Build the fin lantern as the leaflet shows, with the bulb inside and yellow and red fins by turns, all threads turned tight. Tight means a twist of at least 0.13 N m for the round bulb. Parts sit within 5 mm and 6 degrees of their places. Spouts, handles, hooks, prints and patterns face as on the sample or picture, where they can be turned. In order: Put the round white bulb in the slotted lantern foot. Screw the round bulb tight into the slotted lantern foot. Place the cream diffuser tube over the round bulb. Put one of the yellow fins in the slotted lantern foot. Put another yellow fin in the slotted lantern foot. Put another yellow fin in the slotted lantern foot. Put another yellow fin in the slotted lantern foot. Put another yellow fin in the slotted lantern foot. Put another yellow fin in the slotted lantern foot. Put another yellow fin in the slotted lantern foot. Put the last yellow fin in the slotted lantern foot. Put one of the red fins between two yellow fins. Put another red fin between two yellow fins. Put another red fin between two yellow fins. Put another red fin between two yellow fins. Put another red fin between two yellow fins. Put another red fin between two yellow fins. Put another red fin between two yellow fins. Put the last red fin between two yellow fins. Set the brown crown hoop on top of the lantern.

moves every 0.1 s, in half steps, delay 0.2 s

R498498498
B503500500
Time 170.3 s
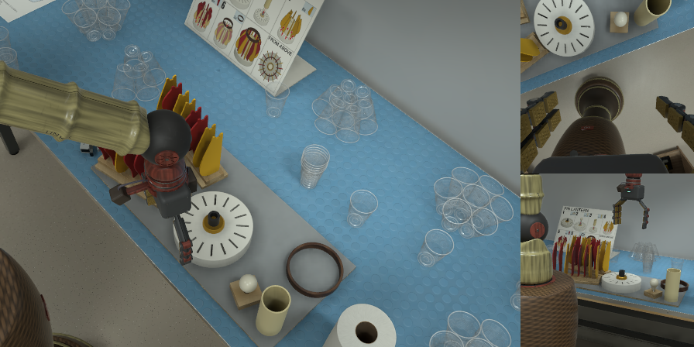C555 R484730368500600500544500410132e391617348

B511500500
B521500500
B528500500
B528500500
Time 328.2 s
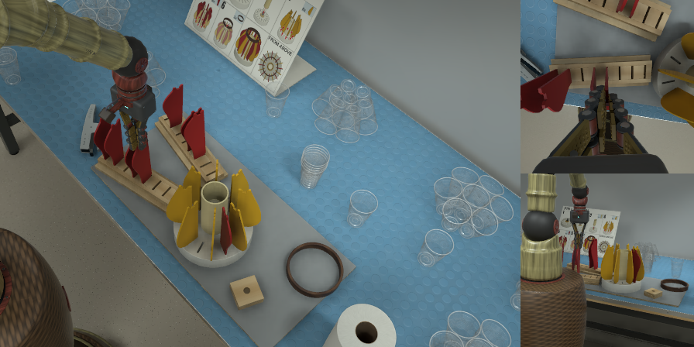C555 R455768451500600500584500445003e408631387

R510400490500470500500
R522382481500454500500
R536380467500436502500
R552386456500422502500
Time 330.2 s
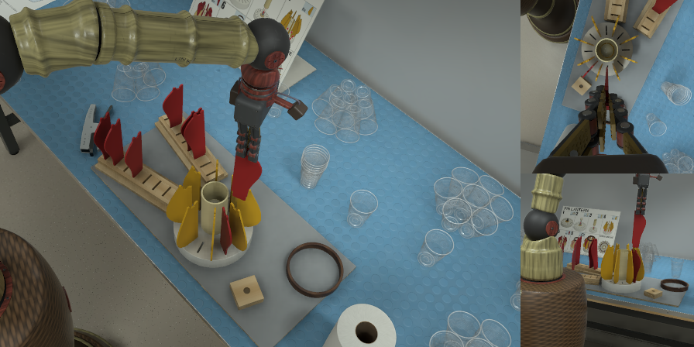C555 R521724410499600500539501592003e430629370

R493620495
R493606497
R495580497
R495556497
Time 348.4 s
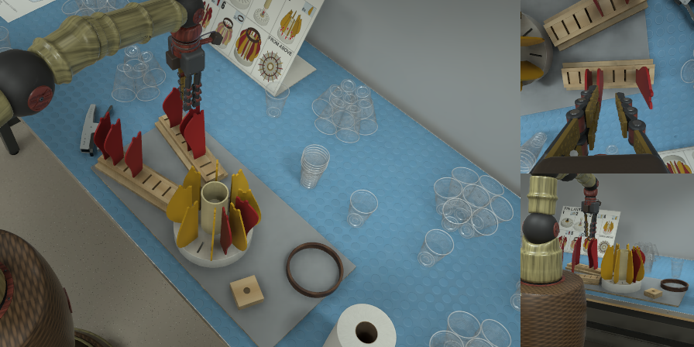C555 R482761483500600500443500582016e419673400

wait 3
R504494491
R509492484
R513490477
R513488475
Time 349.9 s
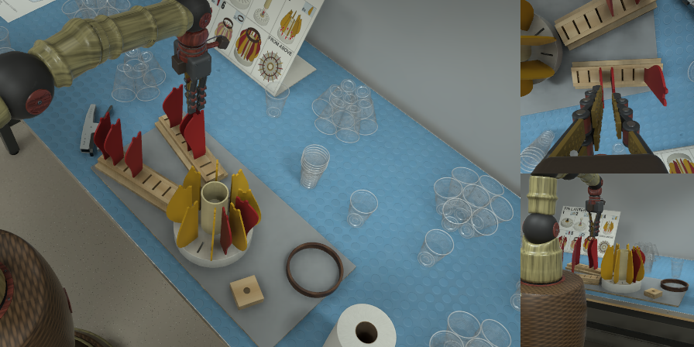C555 R486759478500600500443500582014e420671397

R493502504
R493502506
R493502506500498500500
R493504506
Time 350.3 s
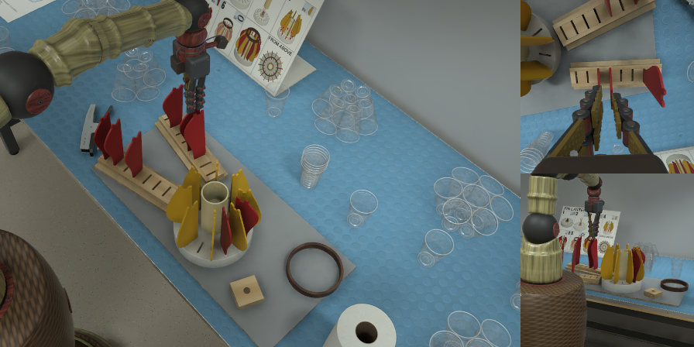C555 R485760479500600500443500582014e420672398

R493504506
R495504503
R496506501
R498508498
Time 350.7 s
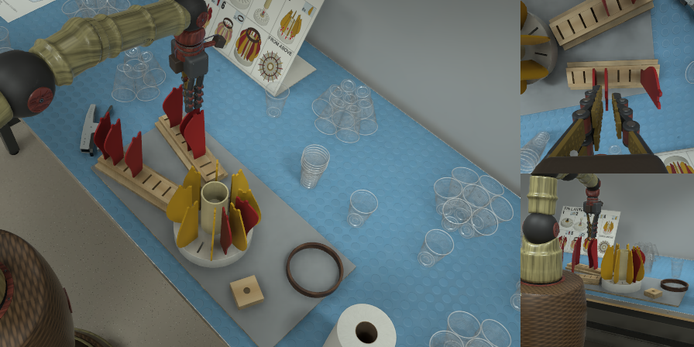C555 R484761481500600500442500582014e420672400

R497510497
R498508498
R494506501
R493504504
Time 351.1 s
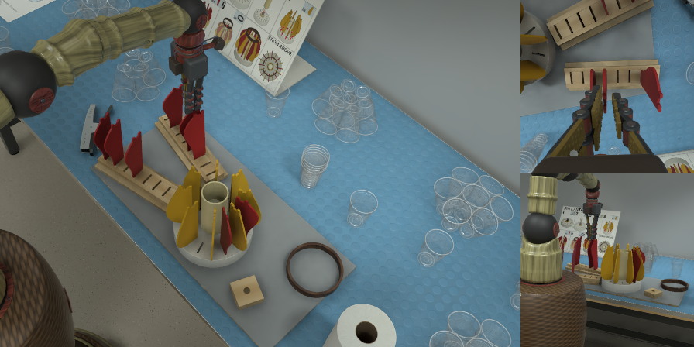C555 R484764481500600500442500582014e420673400

R493504504
R496506499
R499508496
R501510494
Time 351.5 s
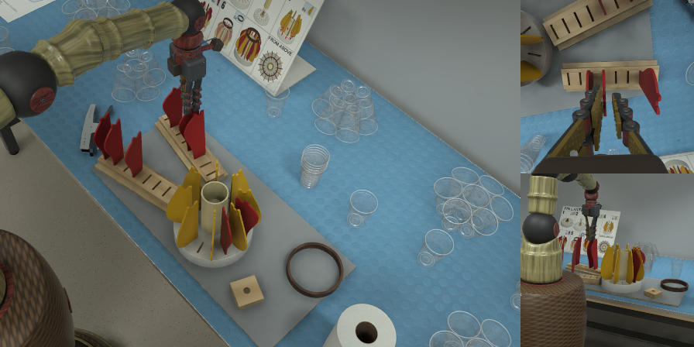C555 R483765482500600500442500582014e420674401

R501508494
R502504491
R504500489
R506498488
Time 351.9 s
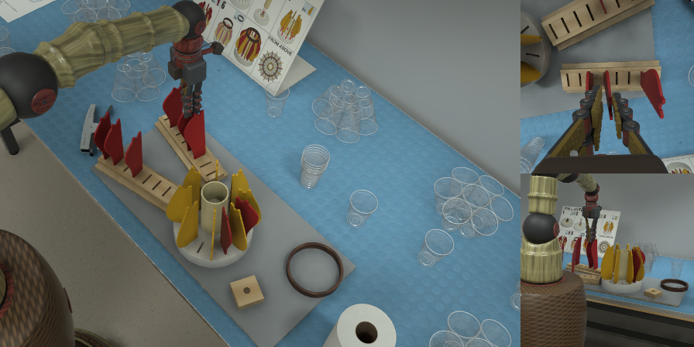C555 R483768482500600500442500582014e420674401

R504496491
R503496493
Re502522502
Re501522504
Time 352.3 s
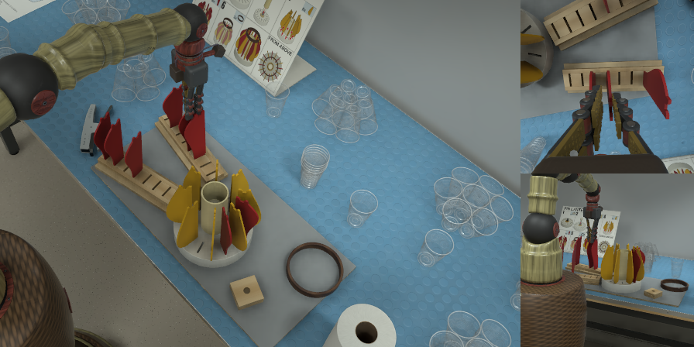C555 R484768480500600500442500582014e421674400

hold
hold
hold
R499496496500500500486
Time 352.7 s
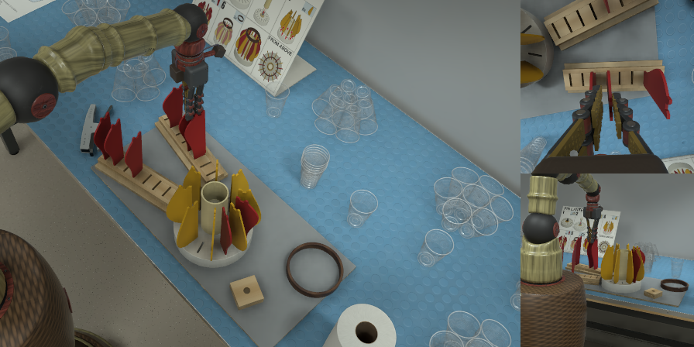C555 R484768480500600500442500582014e421676400

hold
hold
hold
hold
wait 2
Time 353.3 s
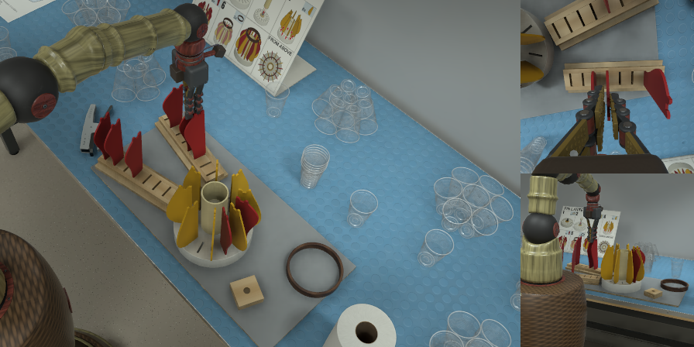C555 R485768480500600500442500582004e421676400

hold
hold
hold
R498490498
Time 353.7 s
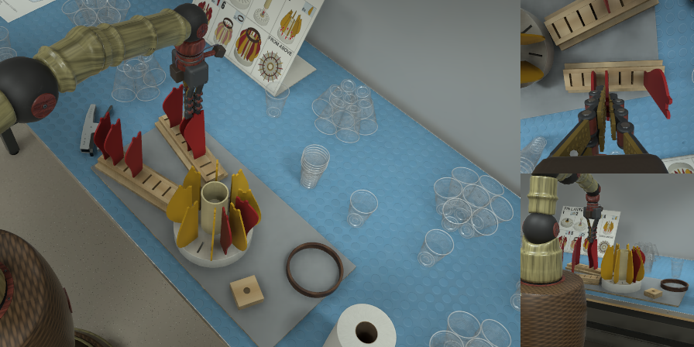C555 R485768480500600500442500582003e421676400

R498474498
R500452498502504500500e503494505
R502424500502514500500e503486503
R509402502500528500500e508484508
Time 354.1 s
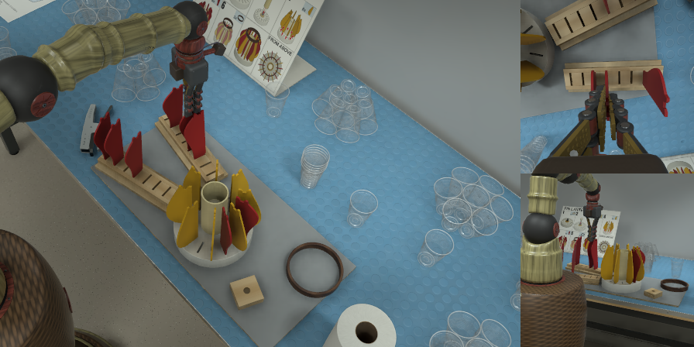C555 R484765481501600500442500582003e420675400

R519382510500546500500e518482518
R533378519500562500500
R549380526500578500500
R561388523498588500500
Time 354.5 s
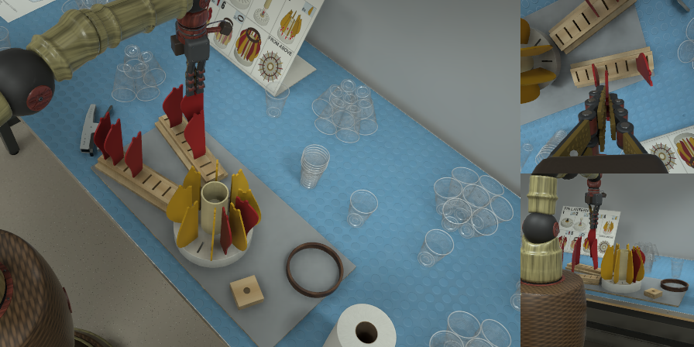C555 R488743483501600501469500595003e422670400

R571400513500592500500
R576414493500594500500
R574428463502594498500
R569444433502598498500
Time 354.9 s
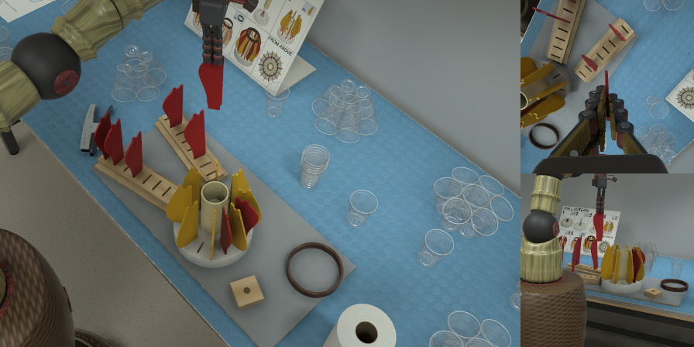C555 R502723486500600499530501595003e433669408

R562458410500602498500
R557474397500604500500
R554490396500606500500
R552506396498606500500
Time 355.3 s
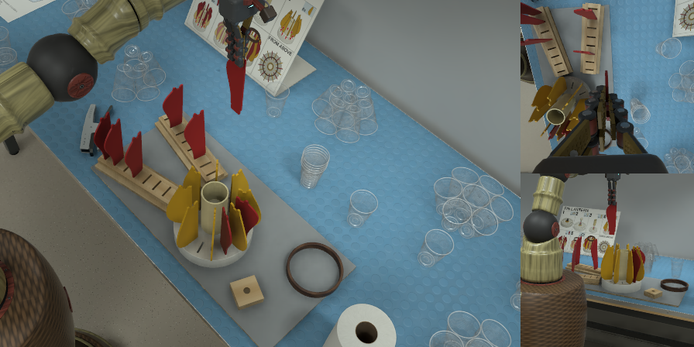C555 R513714473500600500579500561003e437666404

R555516397498606498500
R552532396498606498500
R547548397500604500500
R529566401500600500500
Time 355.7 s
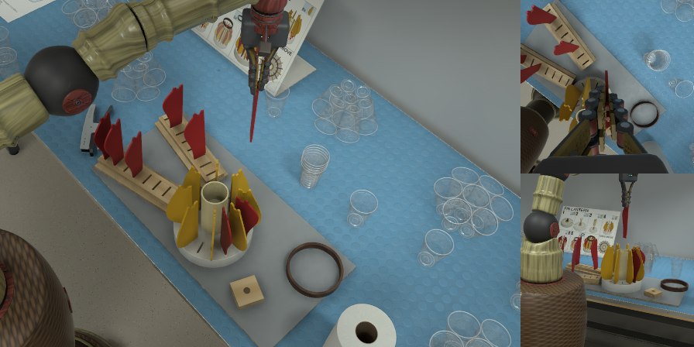C555 R525717453500600500600500493003e440662393

R507584410498594500500
R482596422498586498500
R465604436498576498500
R461602447500564498500
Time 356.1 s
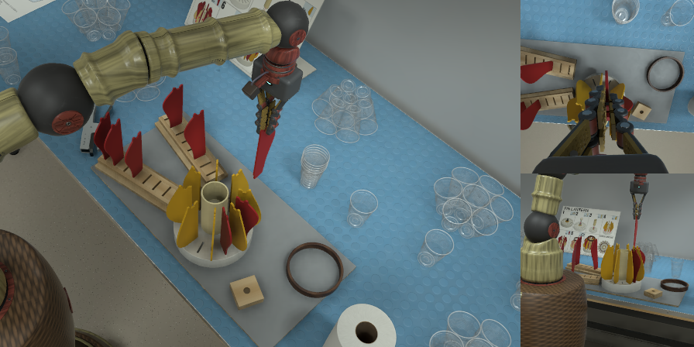C555 R530732435499600500573501431003e440662383

R467596462500546500500
R478580476500528500500
R489558486500514500500
R494534493500504500500
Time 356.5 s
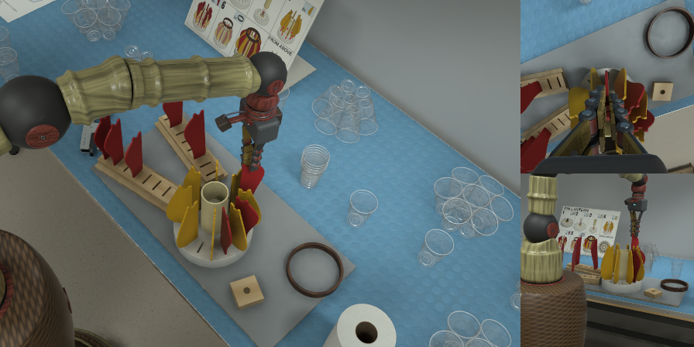C555 R523754425499600500539500408003e433663377

hold
hold
R497496497
hold
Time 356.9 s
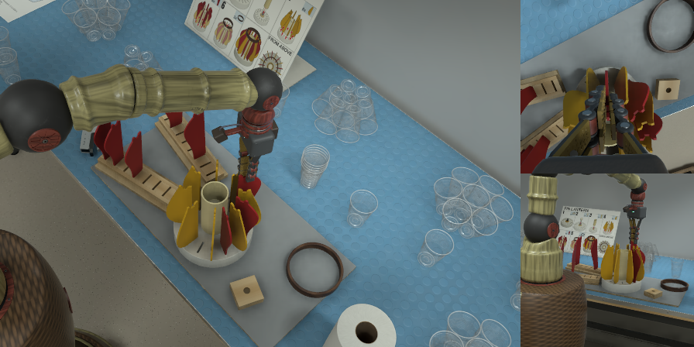C555 R522759425500600500537500407003e433664377

hold
hold
hold
R500500498
R498506498
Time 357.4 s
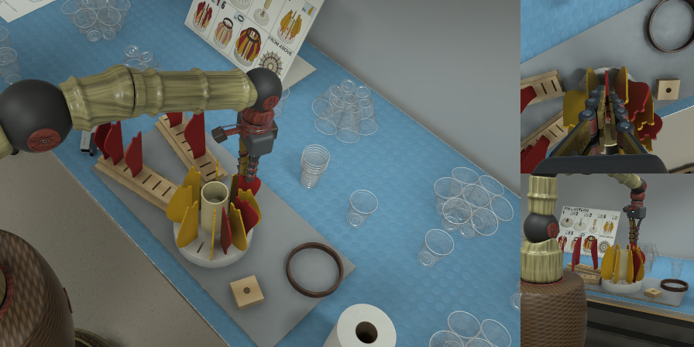C555 R522759425499600500537500407003e433665377

R498510498
R499508496
R499506496
R499508496
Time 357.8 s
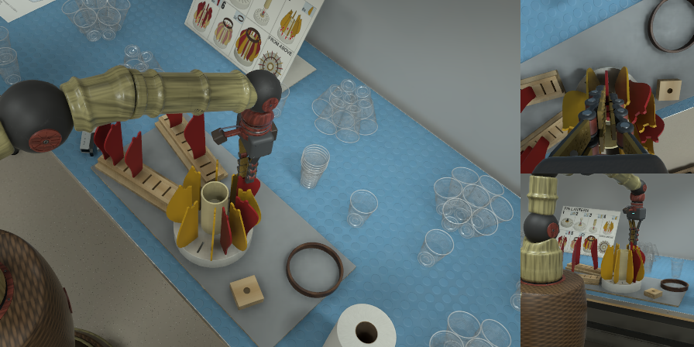C555 R522761425499600500537500407003e433665377

R497508497
R500508498
R500508498
R499508496
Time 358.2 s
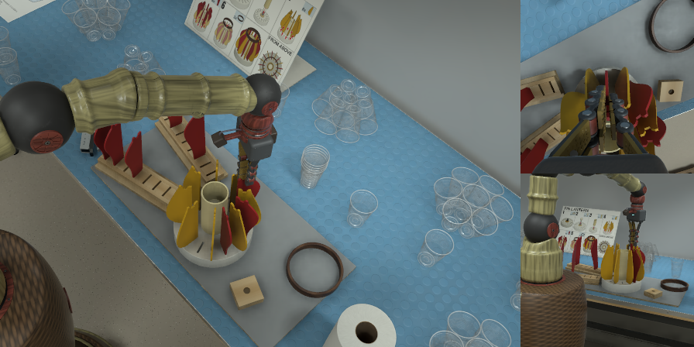C555 R522763425499600500537500407003e434666377

R497508497
R497506497
hold
hold
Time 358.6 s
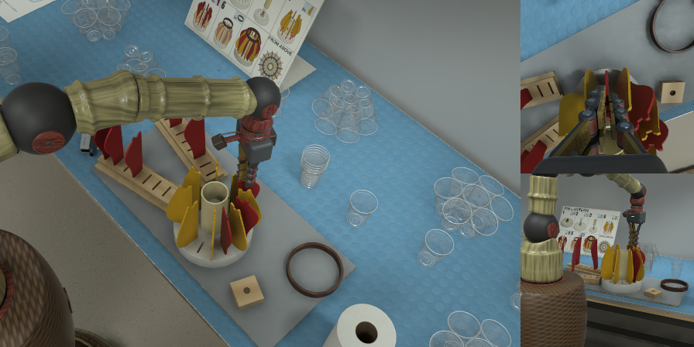C555 R522765425499600500537500407003e434667377

R500498498
hold
hold
hold
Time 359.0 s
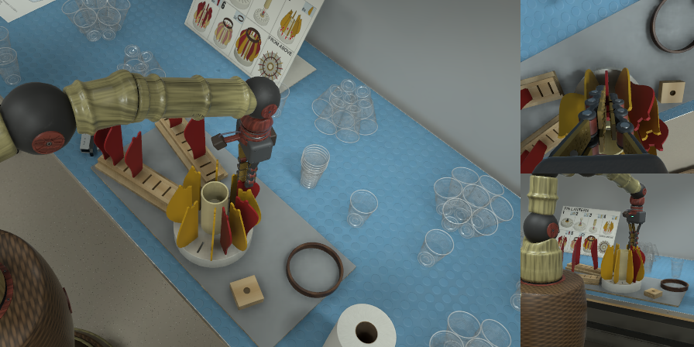C555 R522765425499600500537500407003e434667377

hold
R499496496
hold
hold
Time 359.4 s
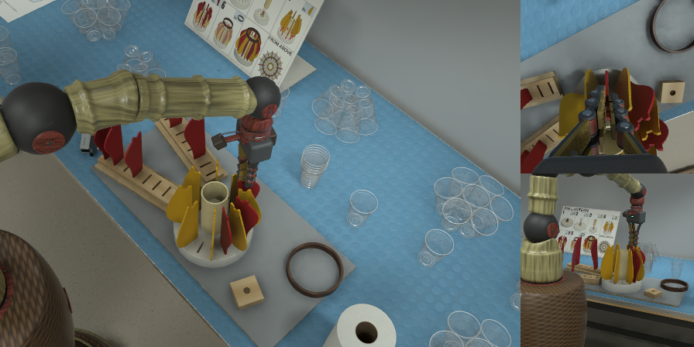C555 R522765425499600500537500407003e434667377

hold
R498496498500500500510
R498496498500500500508
hold
hold
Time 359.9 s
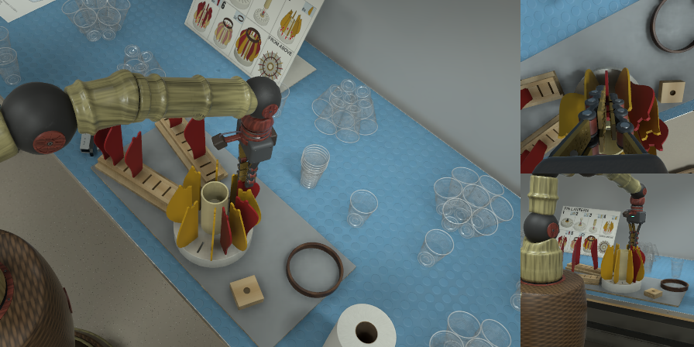C555 R522765425499600499537500407004e434667378

hold
hold
R499492496
R499482496
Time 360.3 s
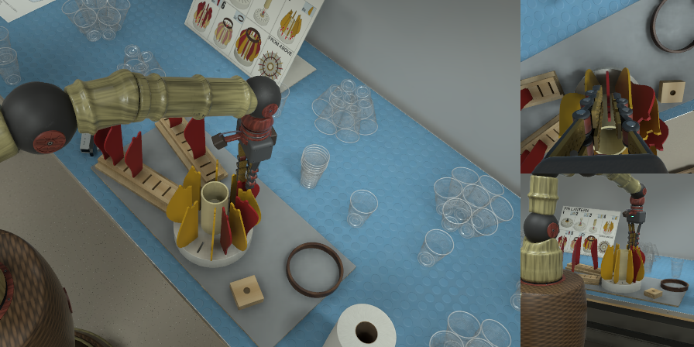C555 R522765425499600500537500407014e434667378

R498462498
R495436503
R482428520502496500500
R459444554500492500500
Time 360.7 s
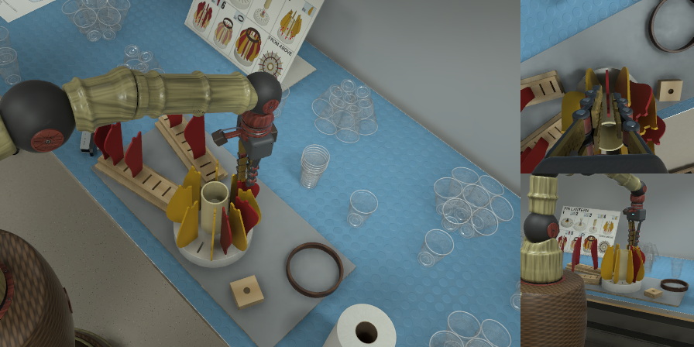C555 R522759426499600500537500407014e433664377

R437472586500488500500
R427492605500486500500
R426498607500486500500
R425500605500486500500
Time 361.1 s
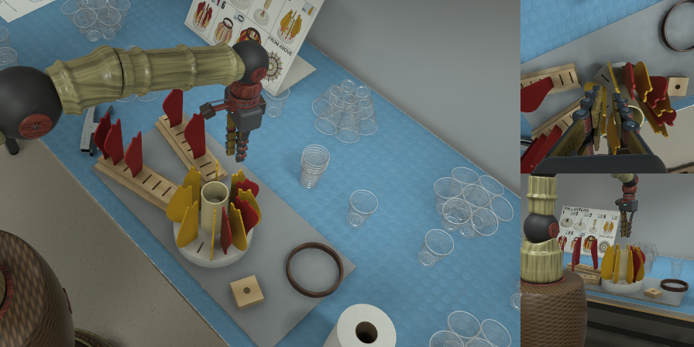C555 R513752438500600500543500410014e429661380

R427498603500486502500
R426498601502486502500
R431500595502486502500
R440510579502488500500
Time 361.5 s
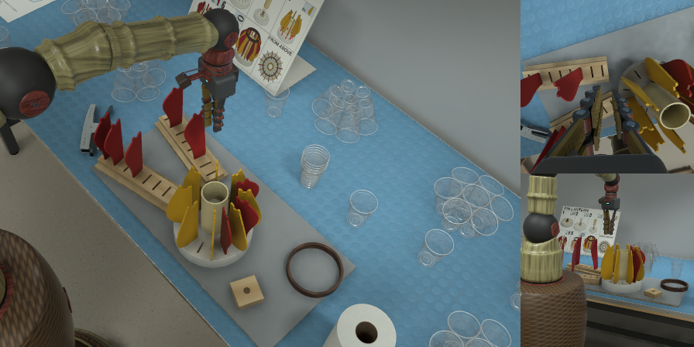C555 R497752462499600499552499415014e424661391

R456516559502492500500
R474522532502494502500
R488520511
R498512498
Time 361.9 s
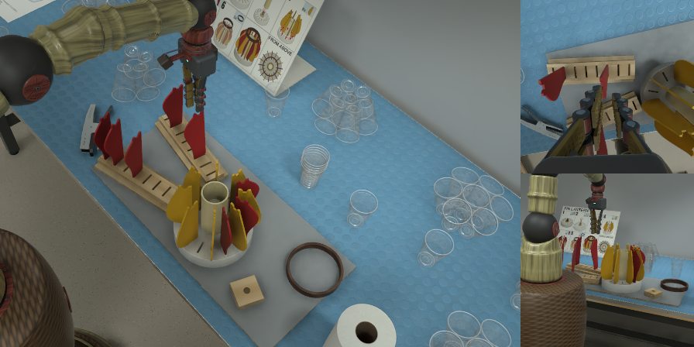C555 R488756476500600499558499418014e422663398

hold
hold
R497508497500502500500
R497520497
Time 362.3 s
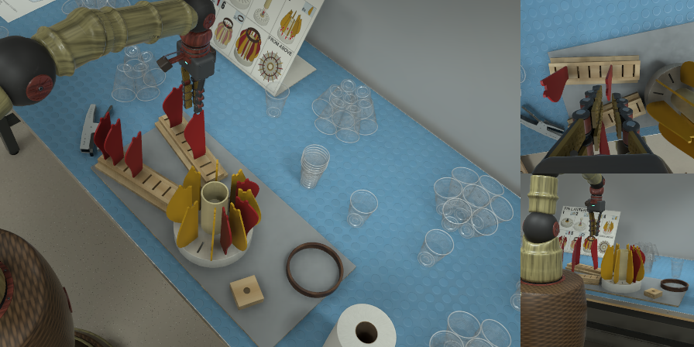C555 R488758476499600499558500419014e422664398

R499528494500502500500
R501524494
R504522489
R505518487
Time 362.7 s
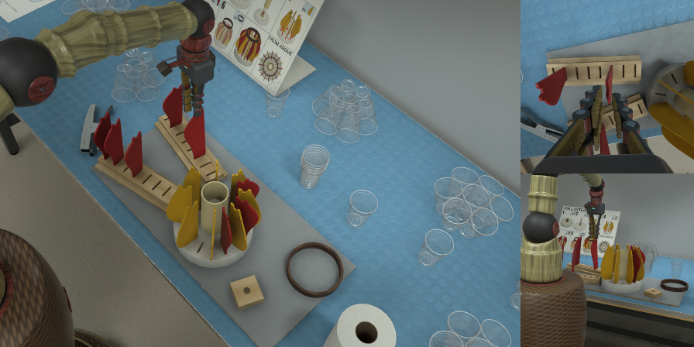C555 R487763476499600499557500418014e423665399

R507516484
R505514485
R504508489
Re500528500
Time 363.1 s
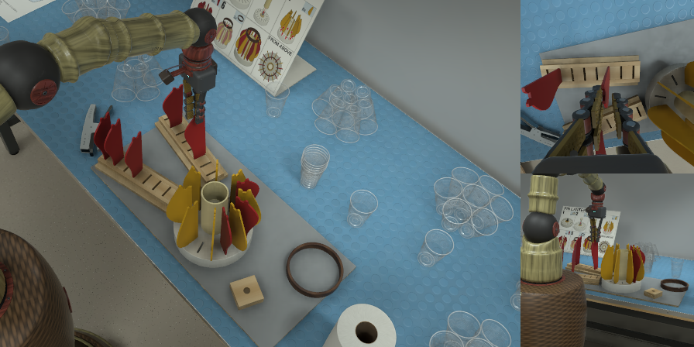C555 R489767474499600499557500418014e424666398

hold
Re500522502
hold
hold
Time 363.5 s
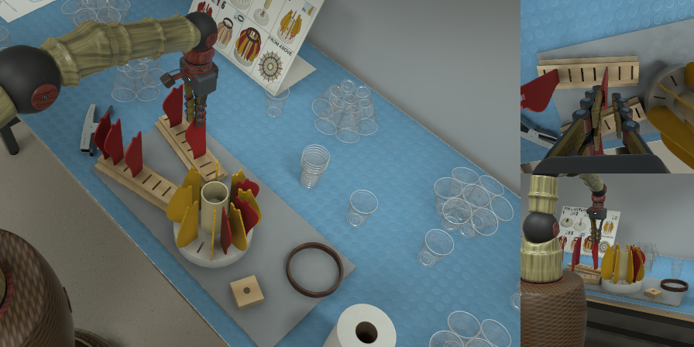C555 R489768473499600499557500418014e424668398

hold
hold
R497496497500500500486
hold
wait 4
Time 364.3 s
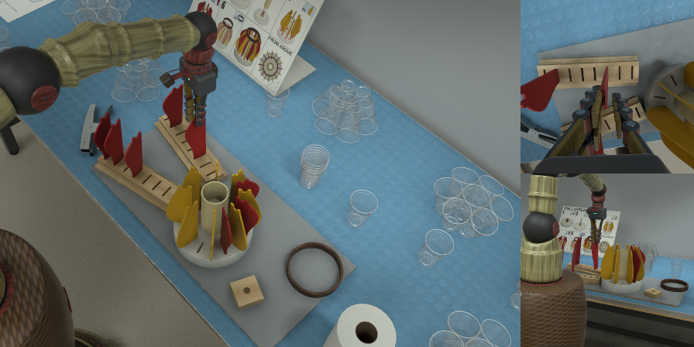C555 R489767473499600499557500418014e423668398

hold
hold
hold
hold
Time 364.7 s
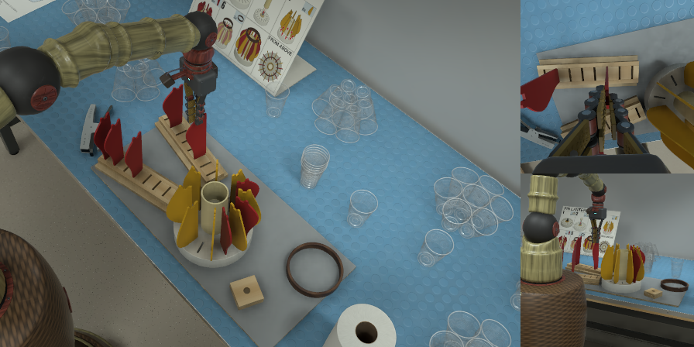C555 R489767473499600499557500418004e423668398

hold
hold
R500494498
R500480498
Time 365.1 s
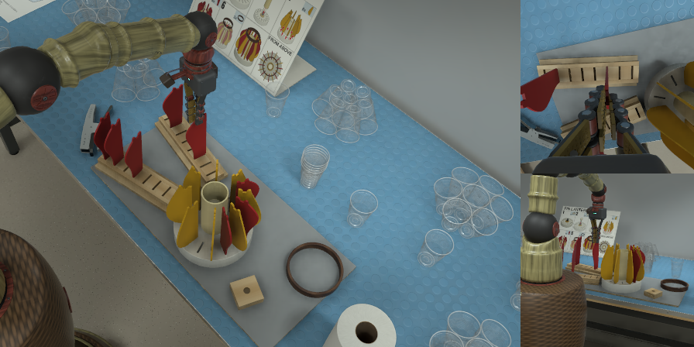C555 R489768473499600499557500418003e423668398

R499462496
R496434493e497486497
R493416487e492478492
R484410473e483470477
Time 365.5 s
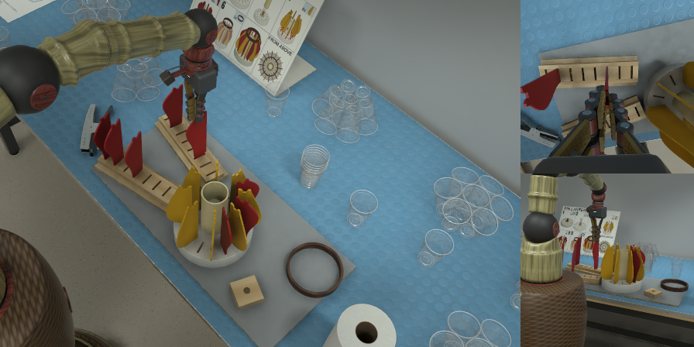C555 R489763473499600499557500418003e422666396

R473418453e474462465
R457436426e459458444
R446448404e445456430
R438462389498504500500e437462422
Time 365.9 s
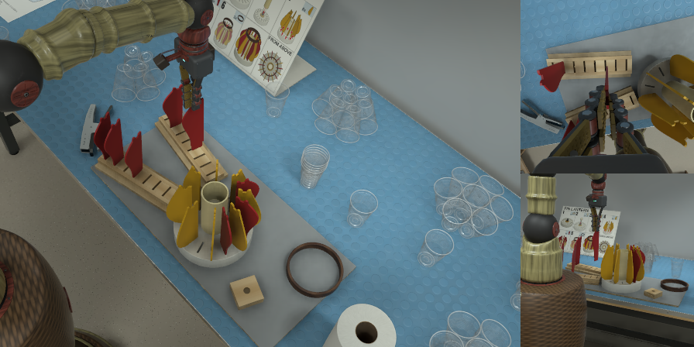C555 R485747467500600500557500418003e415657387

R437472383498508502500e435470418
R438484381497518503500
R442490378497528503500
R448496376497530503500
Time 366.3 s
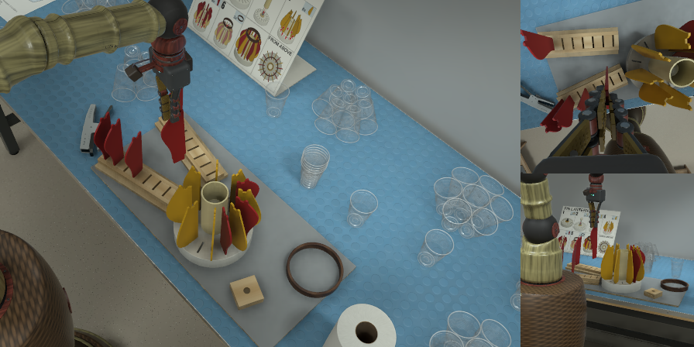C555 R473741446500600501554501416003e400650369

R454500377497524505500
R471506388497514503500
R491512404
R518520426
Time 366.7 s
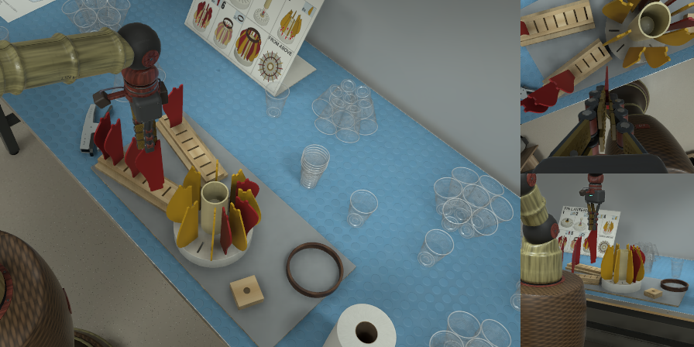C555 R463740422498600501538501408003e387648354

R546526449
R574536473
R590542490
R584548502
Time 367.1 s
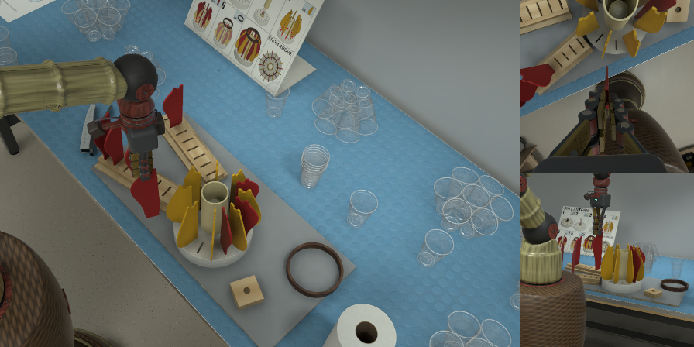C555 R466744410498600500537500407003e386648352

R564550504502500498500
R535544502
R512532499
R502516498
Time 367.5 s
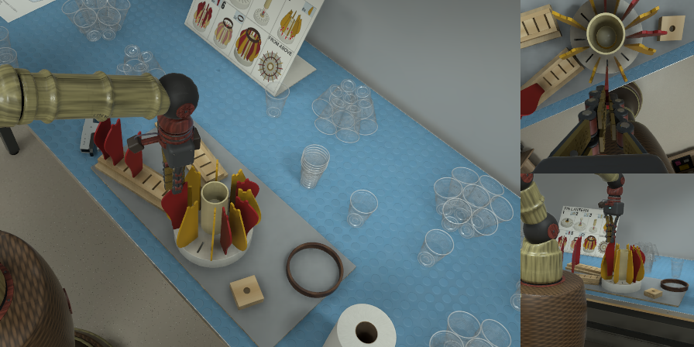C555 R484755410497600499537500407003e401652361

hold
hold
hold
hold
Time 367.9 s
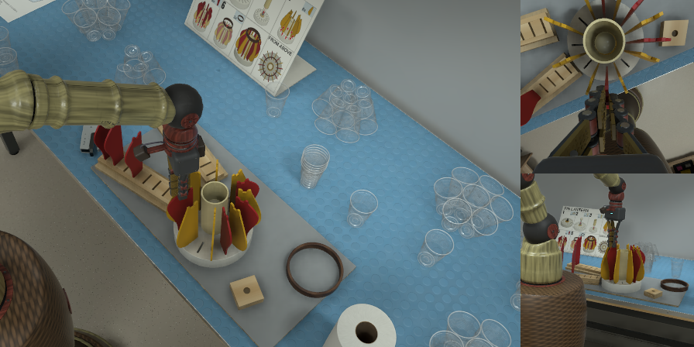C555 R484759410498600499537500407003e402652361

hold
R498496498
hold
R500498498
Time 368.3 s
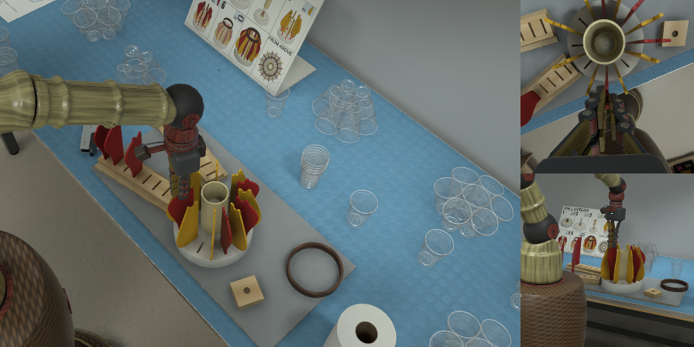C555 R484759410498600499537500407003e402652361

R500498498
hold
hold
R499498496
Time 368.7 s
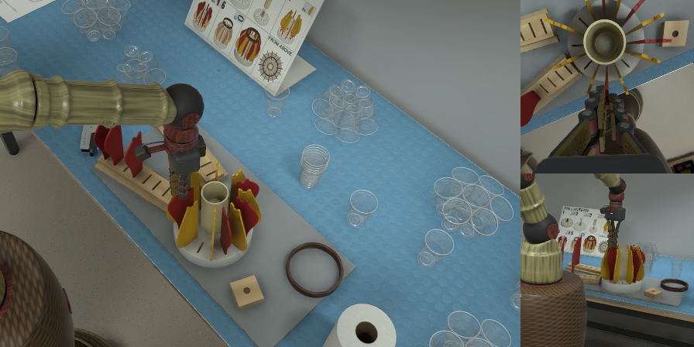C555 R485759410498600499537500407003e402652361

R499504496
R500508498
R498510498
R498508498
R497508497
